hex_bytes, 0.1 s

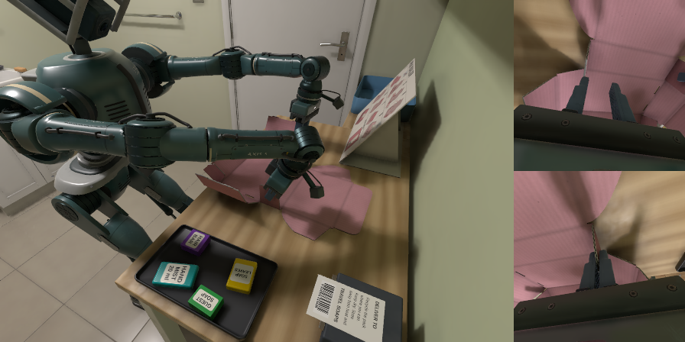R 30 461 498, -33 91 26, -52 5 -86, 3. L 126 397 686, -13 99 -6, -53 -12 -84, 34. Base. Camera 509, -1 61 79, 100 2 0

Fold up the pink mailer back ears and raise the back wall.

7E57F97F97EA88C7FFFFF7E27E97F28197DD80AB12800800800
